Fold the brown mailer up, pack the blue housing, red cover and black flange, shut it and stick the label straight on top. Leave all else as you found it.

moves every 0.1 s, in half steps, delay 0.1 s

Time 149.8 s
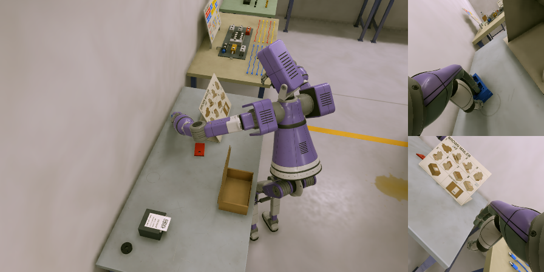C545 R631813707483598506402483503043t515518624i521576625m504576625r487576622e689790642 L467844630491597523506523403020t515471624i521437625m504435625r488435622e503773537

Le496480511
Li500497501m501501500e496480511
L501508498e496482511
Le496482511
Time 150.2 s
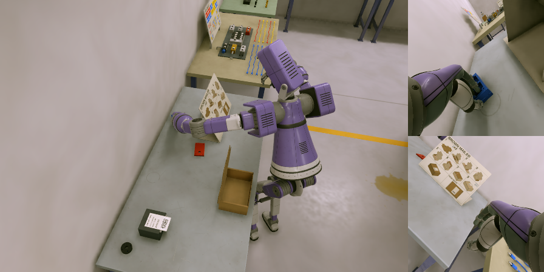C545 R631813707483598506402483503043t515518624i521576625m504576625r487576622e689790642 L467844630491597523506523403020t515471624i521437625m504436625r488435622e502768539

Le497482514
Le498486512
Lm499500500e499490511
Li500498501
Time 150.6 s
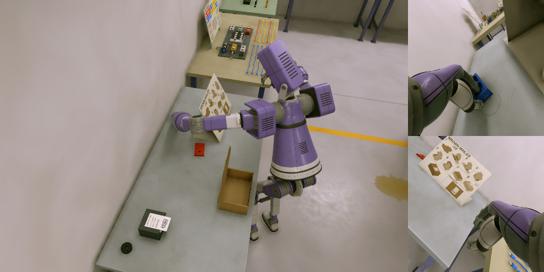C545 R631813707483598506402483503043t515518624i521576625m504576625r487576622e689790642 L467844629491597523506523403020t515471624i521436625m505436625r488435622e501764540

hold
hold
B500500504
Li500498500 B500500516
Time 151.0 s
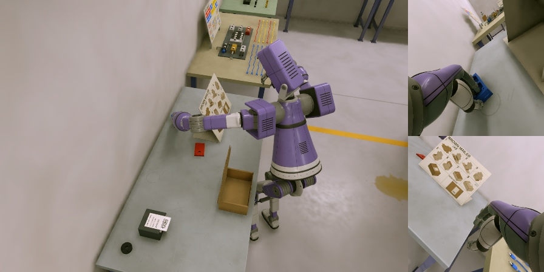C545 R631813707483598506402483503043t515518624i521576625m504576625r487576622e689790642 L467844629491597523506523403020t515471624i521436626m504436625r488435622e501764541

B500500534
Li499502499 B500500549
B500500559
Li500501500 B500500562
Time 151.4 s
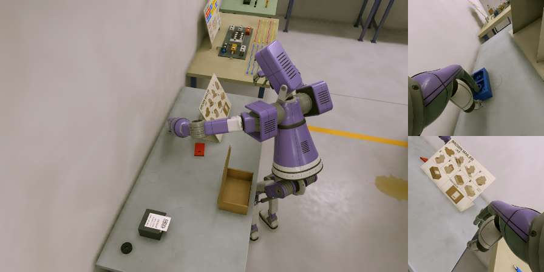C545 R613813706482598503402483492043t515518624i521576625m504576625r487576622e680790647 L459845611489597521517523404021t515471624i521435625m504433626r488435622e502764530

B500500556
Lm501505498 B500500543
B500500527
Lm500505498
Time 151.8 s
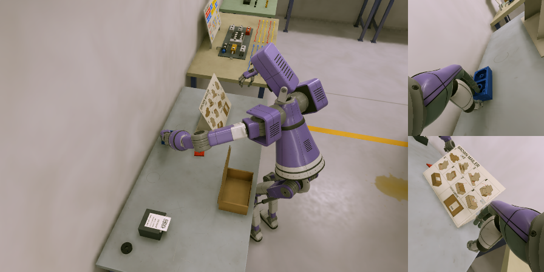C545 R588813701482598501404483477043t515518624i521576625m504576625r487576622e661790654 L450845584486597519531523408021t515471624i521437625m504433626r488435622e506764509

Lm500505498
Lm500505499
Li500496501m500505499
hold
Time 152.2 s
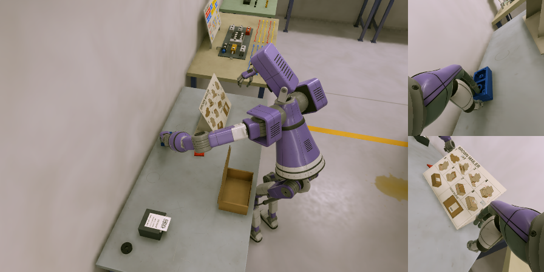C545 R587813701482598501404483476043t515518624i521576625m504576625r487576622e660790654 L450844582485597519532523408019t515471624i521439625m504435625r488435622e506764507

Li500495501
Li500494501
hold
Li501493502m500505499
Li501493502
L500500500500500500500i501492502
Le502508497
Li501492502
Le504518493
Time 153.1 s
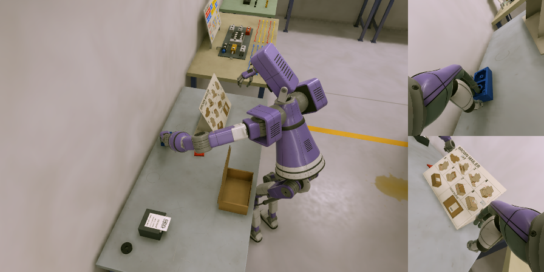C545 R587813701482598501404483476043t515518624i521576625m504576625r487576622e660790654 L450844582485597519532523408019t515471624i521438625m504436626r488435622e507764506

Li500491502
Le508520490
hold
Li500498500e507522492
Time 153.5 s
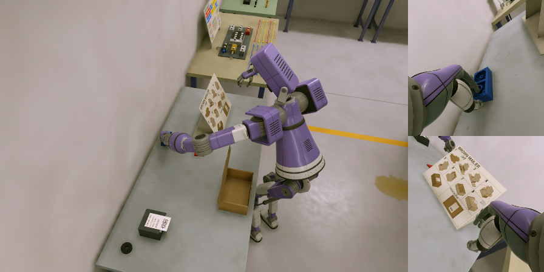C545 R587813701482598501404483476043t515518624i521576625m504576625r487576622e660790654 L450844583485597519532523408021t515471624i521433626m504437625r488435622e508767504

Li500505499e507524492
Li500506499e508524493
Lm500502499e507522495
Le506524497
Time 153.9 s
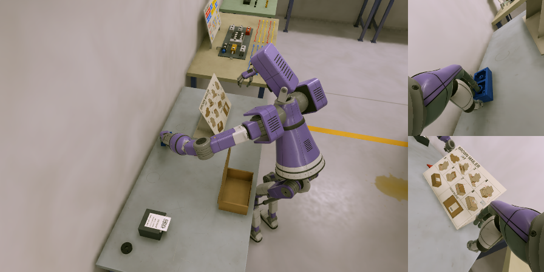C545 R587813701482598501404483476043t515518624i521576625m504576625r487576622e660790654 L450844583485597519532523408020t515471624i521434626m504437625r488435622e509772503

Le509526496
Li500502499e511526497
Lm501501500e510528499
Le512530500
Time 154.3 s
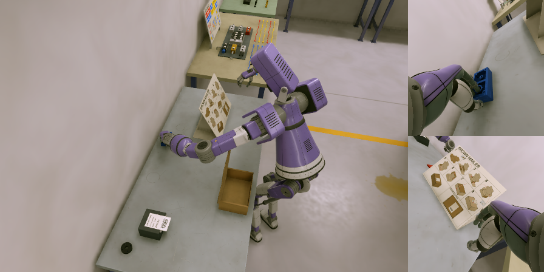C545 R587813701482598501404483476043t515518624i521576625m504576625r487576622e660790654 L450844582485597519532523408020t515471624i521435626m504437625r488435622e511777502

Le513534501
L500494504t500505500i500495500m500495499r500495500e510524499
L498468503t500511500i500489500m499489500r500489500
L500450504498494499500t500515500i500484500m499483500r500489500
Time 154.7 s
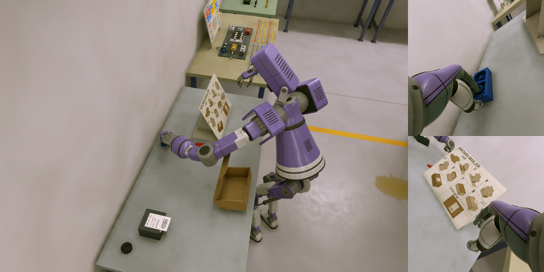C545 R587814701482598501404483476043t515518624i521576625m504576625r487576622e660790654 L450844582485597519532523408021t515472624i521435625m505436625r488434622e514783501

L501456507497484498500t500517500i500483500m499482500r500487500
L502476513496472495500t500518500i500483500m500482500r500484500
L501490519495460493500t500516500i500484500m500484500r500482500
L502496522495454493500r500487500
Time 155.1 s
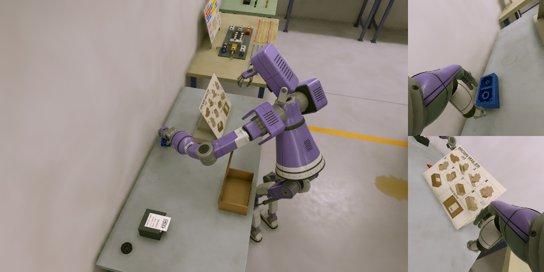C545 R587813701482598501404483476043t515518624i521576625m504576625r487576622e660790654 L450835583485598515543520412063t515492625i521414625m504414625r487417622e512778499

L501496523494450494500m500495500
L498496524492448493500
L496498523492448493500
L499498522492448493500
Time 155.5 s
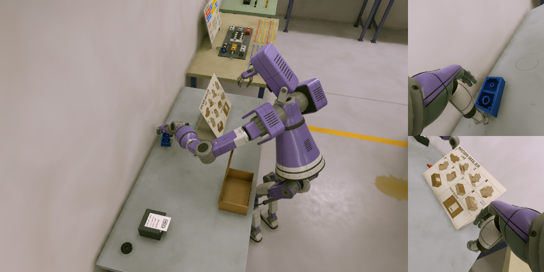C545 R587813701482598501404483476043t515518624i521576625m504576625r487576622e660790654 L450835588487599505573513433083t514502624i521404625m504404625r487404622e512781505

L499498522492448493500
L499498522492450493500
L499500522493448492500
L498500520492452493500
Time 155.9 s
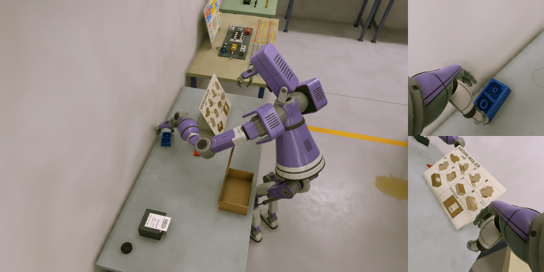C545 R587813701482598501404483476043t515518624i521576625m504576625r487576622e660790654 L450834592492600496593506465083t515502624i521404625m504404625r487404622e512786519

L501500519492458493500
L501500514494470494500
hold
hold
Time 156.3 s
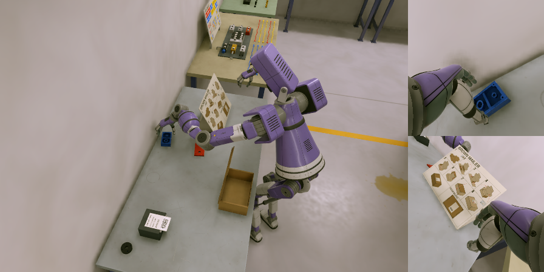C545 R587813701482598501404483476043t515518624i521576625m504576625r487576622e660790654 L450834596500599490600500495083t515502624i521404625m504404625r487404622e512787533

hold
hold
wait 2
L499502502
hold
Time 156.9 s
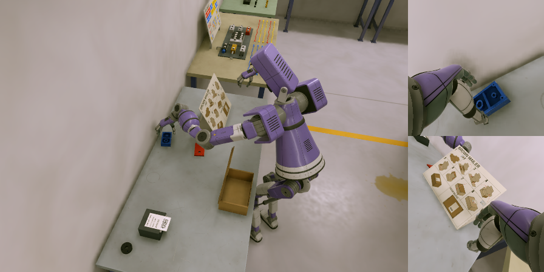C545 R587813701482598501404483476043t515518624i521576625m504576625r487576622e660790654 L450834596500599489600500496083t515502624i521404625m504404625r487404622e512787534

hold
hold
L497520498500496500500
L491542495500494500500
